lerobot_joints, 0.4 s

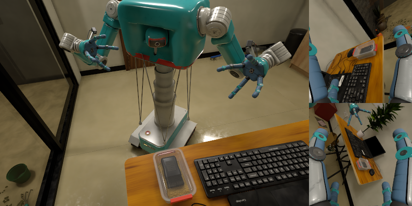R joints 28 20 -4 121 103 -78 46, 364 -73 249, -11 99 -7, 99 11 9, 126, tips 0 -73 123, 72 0 123, 0 72 123, -72 0 123. L joints -24 22 63 140 -74 69 -117, 273 444 228, 90 -41 -15, -38 -91 16, 126, tips 0 73 123, 96 0 109, 0 -73 123, -96 0 109. Torso joints 345. Camera 804 475 565, -60 -43 -67, -54 84 -4
{"right_j1.pos": 27.5, "right_j2.pos": 20.3, "right_j3.pos": -3.7, "right_j4.pos": 120.7, "right_j5.pos": 102.8, "right_j6.pos": -77.7, "right_j7.pos": 46.3, "right_grip.pos": 100, "right_thumb_x.pos": 0.0, "right_thumb_y.pos": -72.5, "right_thumb_z.pos": 123.2, "right_index_x.pos": 72.3, "right_index_y.pos": 0.0, "right_index_z.pos": 123.3, "right_middle_x.pos": 0.0, "right_middle_y.pos": 72.4, "right_middle_z.pos": 123.3, "right_ring_x.pos": -72.4, "right_ring_y.pos": 0.0, "right_ring_z.pos": 123.3, "left_j1.pos": -24.4, "left_j2.pos": 21.8, "left_j3.pos": 63.1, "left_j4.pos": 139.8, "left_j5.pos": -73.7, "left_j6.pos": 69.3, "left_j7.pos": -116.8, "left_grip.pos": 100, "left_thumb_x.pos": 0.0, "left_thumb_y.pos": 72.6, "left_thumb_z.pos": 123.2, "left_index_x.pos": 95.8, "left_index_y.pos": 0.0, "left_index_z.pos": 108.9, "left_middle_x.pos": 0.0, "left_middle_y.pos": -72.8, "left_middle_z.pos": 123.1, "left_ring_x.pos": -95.8, "left_ring_y.pos": 0.0, "left_ring_z.pos": 108.9, "t1.pos": 345.0}

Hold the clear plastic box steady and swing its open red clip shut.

{"right_j1.pos": 27.5, "right_j2.pos": 20.3, "right_j3.pos": -3.7, "right_j4.pos": 120.7, "right_j5.pos": 102.8, "right_j6.pos": -77.7, "right_j7.pos": 46.2, "right_grip.pos": 100, "right_thumb_x.pos": 0.0, "right_thumb_y.pos": -72.5, "right_thumb_z.pos": 123.2, "right_index_x.pos": 72.3, "right_index_y.pos": 0.0, "right_index_z.pos": 123.3, "right_middle_x.pos": 0.0, "right_middle_y.pos": 72.3, "right_middle_z.pos": 123.3, "right_ring_x.pos": -72.3, "right_ring_y.pos": 0.0, "right_ring_z.pos": 123.3, "left_j1.pos": -20.6, "left_j2.pos": 35.1, "left_j3.pos": 43.6, "left_j4.pos": 144.0, "left_j5.pos": -109.0, "left_j6.pos": 57.8, "left_j7.pos": -81.3, "left_grip.pos": 100, "left_thumb_x.pos": 0.0, "left_thumb_y.pos": 72.7, "left_thumb_z.pos": 123.1, "left_index_x.pos": 96.1, "left_index_y.pos": 0.0, "left_index_z.pos": 108.7, "left_middle_x.pos": 0.0, "left_middle_y.pos": -72.8, "left_middle_z.pos": 123.1, "left_ring_x.pos": -96.1, "left_ring_y.pos": 0.0, "left_ring_z.pos": 108.7, "t1.pos": 345.6}
